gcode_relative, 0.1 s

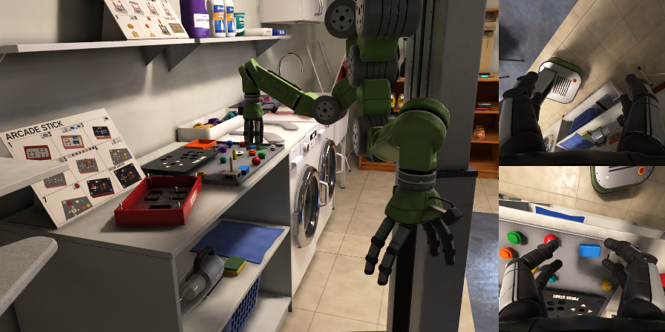R 377 -362 114, 0 0 -100, 13 99 0, 67, tips 18 -41 147, 18 41 146, -18 41 146, -18 -41 146. L 86 439 75, 0 0 -100, 92 38 0, 126, tips 18 74 147, 18 -74 147, -18 -74 147, -18 74 147. Base. Camera 342 1111 477, 4 -96 -29, -100 -2 -5

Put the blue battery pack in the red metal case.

T1 G91 G1 X1.7 Y0.7 Z-0.4 A0.0 B0.0 C0.0 S67.1
T2 G91 G1 X1.6 Y0.7 Z-0.5 A-0.1 B0.2 C0.0 S126.1
M100 (base) 14.8 4.3 0.0
